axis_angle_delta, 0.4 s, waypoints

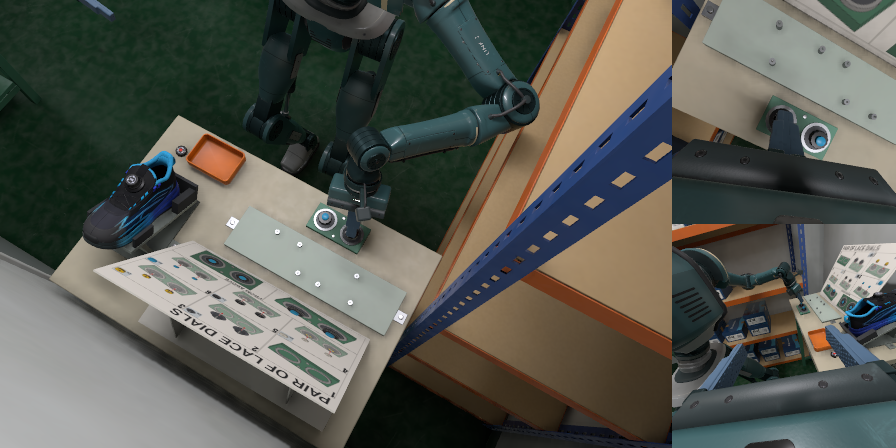R 325 -237 247, 6 97 -22, 100 -6 2, 110. L 463 344 50, 39 11 -92, 26 -97 0, 0. Base. Camera 778 473 1015, -30 -16 -94, -50 87 1

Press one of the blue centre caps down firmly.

right position: 0.0 0.0 0.0
left position: 0.0 0.0 -0.3; rotation: -0.25 0.97 -0.06 0.2; gripper: 0.0
base: 0.0 0.0 0.0
